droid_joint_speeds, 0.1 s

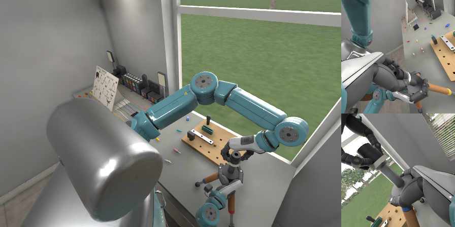R joints 49 4 -83 97 150 41 -18, 421 230 233, 9 99 -9, 100 -9 -3, 36, tips 16 21 124, 24 75 124, 6 68 124. L joints 121 25 -113 82 134 -115 -147, 422 200 339, 0 0 -100, 94 -35 0, 31, tips 24 -25 124, 24 -73 125, 4 -70 125. Torso joints 343. Base. Camera 215 -142 863, -4 76 -65, 100 0 -6

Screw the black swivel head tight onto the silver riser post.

[0.02, 0.00, 0.00, 0.01, 0.02, 0.01, -0.01, 0.79, 0.000, 0.000, 0.000, 0.000, 0.000, 0.000, 0.000, 0.000, 0.000, 0.06, 0.14, -0.13, -0.12, 0.41, 0.24, 0.72, 0.62, -0.009, 0.031, 0.001, 0.000, -0.023, 0.000, -0.002, -0.023, 0.005, -0.006, 0.000, 0.000, 0.00]
